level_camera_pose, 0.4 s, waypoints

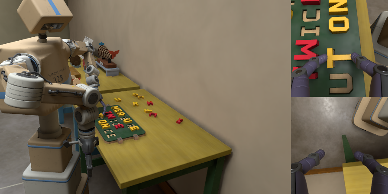R -193 599 756, 0 100 0, -30 0 95, 59, tips 0 -38 146, 0 37 146. L -277 675 1408, 26 83 -50, -89 0 -46, 44, tips 0 30 146, 0 -30 146. Base. Camera 701, 2 36 93, 100 -5 0
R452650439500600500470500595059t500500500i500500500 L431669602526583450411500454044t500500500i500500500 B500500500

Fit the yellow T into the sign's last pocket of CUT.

R452650439500600500468500595059i500501500 L431670602526583450411500454030t500486496i500521494 B500500499
